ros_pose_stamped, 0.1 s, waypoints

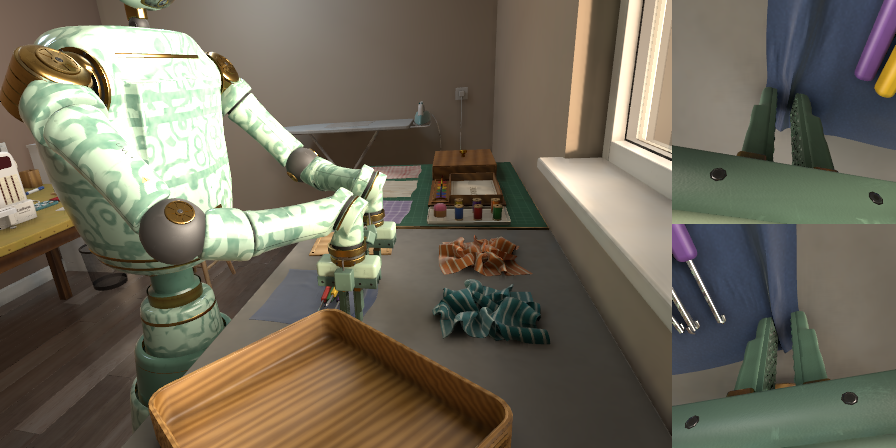R 468 -90 13, 0 0 -100, 100 -1 0, 13. L 468 100 13, 0 0 -100, -100 0 0, 13. Base. Camera 670 -791 454, -28 90 -33, 96 27 -8
right_pose: {position: {x: 0.4680, y: -0.0898, z: 0.0132}, orientation: {x: 0.710, y: 0.704, z: 0.002, w: 0.002}}
right_gripper: {position: 0.0134}
left_pose: {position: {x: 0.4680, y: 0.0998, z: 0.0132}, orientation: {x: -0.708, y: 0.707, z: 0.003, w: 0.000}}
left_gripper: {position: 0.0131}
base: {forward: 0.0000, left: 0.0000, turn_left: 0.000}

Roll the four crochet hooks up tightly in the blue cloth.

right_pose: {position: {x: 0.4646, y: -0.0901, z: 0.0107}, orientation: {x: 0.709, y: 0.705, z: 0.000, w: 0.003}}
right_gripper: {position: 0.0072}
left_pose: {position: {x: 0.4651, y: 0.0997, z: 0.0107}, orientation: {x: -0.712, y: 0.702, z: 0.003, w: 0.001}}
left_gripper: {position: 0.0086}
base: {forward: -0.0004, left: 0.0004, turn_left: 0.000}
